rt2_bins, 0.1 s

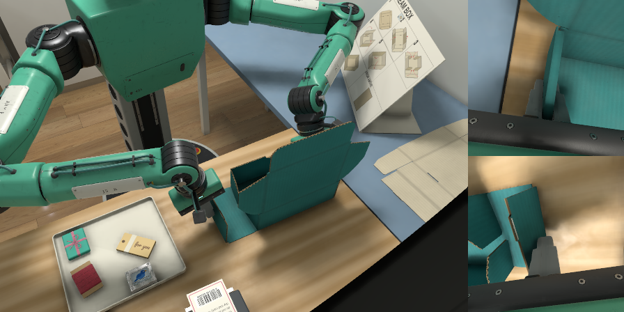R 574 -123 842, 5 24 -97, -17 -95 -25, 0. L 646 188 826, 56 -9 -83, -17 -99 0, 9. Base. Camera 1005 -370 1585, -54 40 -74, 59 81 1

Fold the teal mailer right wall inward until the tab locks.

0 128 126 122 117 130 128 255 128 128 128 128 128 128 255 128 128 128
